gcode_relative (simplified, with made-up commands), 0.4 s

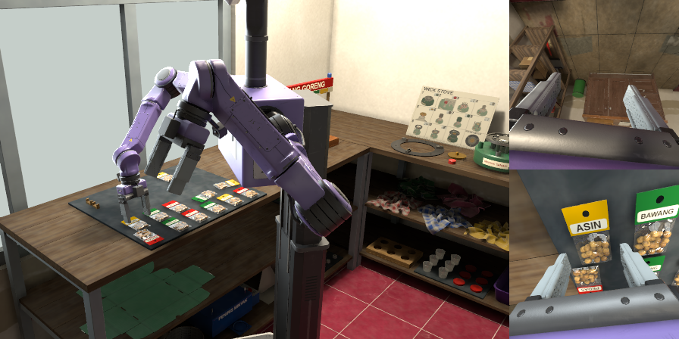R 402 -269 814, -10 14 -98, -83 -56 0, 74. L 356 444 1245, 47 17 -87, -34 94 0, 94. Base. Camera 423 1342 1621, -25 -89 -37, -96 26 1

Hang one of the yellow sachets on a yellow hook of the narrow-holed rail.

T1 G91 G1 X0.2 Y-0.2 Z-0.4
